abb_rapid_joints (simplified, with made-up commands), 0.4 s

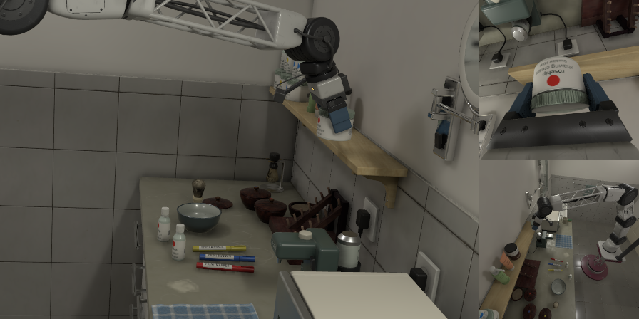R joints -19 22 11 67 -10 57 23, 1019 321 401, 42 0 -91, 0 100 0, 76. Camera 546 -1101 713, 18 95 -27, 98 -16 9
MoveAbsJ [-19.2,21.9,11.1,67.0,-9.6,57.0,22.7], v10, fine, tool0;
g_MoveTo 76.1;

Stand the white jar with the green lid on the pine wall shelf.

MoveAbsJ [-18.0,29.1,9.2,59.0,-8.9,59.2,20.9], v200, fine, tool0;
g_MoveTo 68.2;
